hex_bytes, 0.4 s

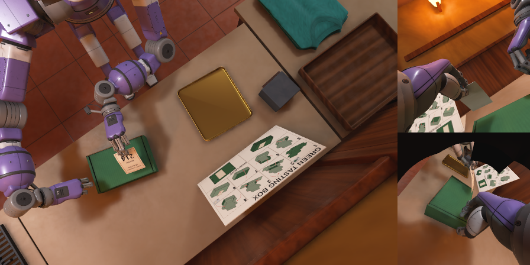R -435 1042 -37, 0 100 0, 96 0 28, 28, tips 15 26 124, 23 68 125, 6 68 125, -10 40 66. L -264 980 82, 32 57 -76, -22 82 53, 0, tips 15 -41 123, 24 -52 125, 6 -53 125, -10 -43 56. Base. Camera 1179, 0 99 15, 100 0 0

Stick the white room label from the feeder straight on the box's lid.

800800800800800800B5B800800800800800800800800800800800800A577CC84D80583B821FFF800800800800800800800800800800800800800800800
